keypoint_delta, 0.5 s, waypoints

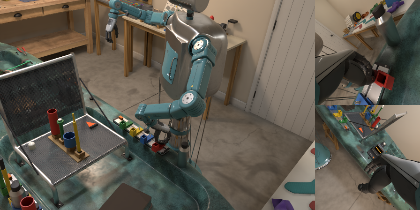R -248 758 1918, 17 95 26, -53 31 -79, 44, tips 15 17 125, 23 76 125, 7 76 126. L 90 1035 1203, 1 100 1, -96 1 -27, 23, tips 15 -27 125, 24 -63 125, 6 -65 126. Base. Camera 1066, 4 55 83, 100 -6 0

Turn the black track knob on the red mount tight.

R500500500498501496503498504t500500500i500500500m500500500 L501501501529499463470500537t501504499i500496500m500497500 B500500500
